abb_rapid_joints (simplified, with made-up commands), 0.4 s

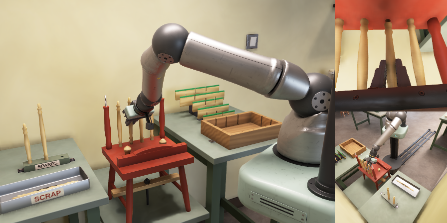R joints -42 67 -52 98 138 22 -89, 735 19 145, 73 -15 -67, 21 98 1, 15. Torso joints 586. Base. Camera -215 820 585, 65 -70 -30, -74 -68 -1
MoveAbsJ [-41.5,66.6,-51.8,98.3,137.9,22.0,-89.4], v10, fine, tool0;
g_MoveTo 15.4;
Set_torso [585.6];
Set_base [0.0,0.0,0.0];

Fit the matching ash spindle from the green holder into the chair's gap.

MoveAbsJ [-41.4,69.0,-51.6,97.4,140.2,22.6,-90.1], v40, fine, tool0;
g_MoveTo 0.3;
Set_base [0.1,0.0,0.0];
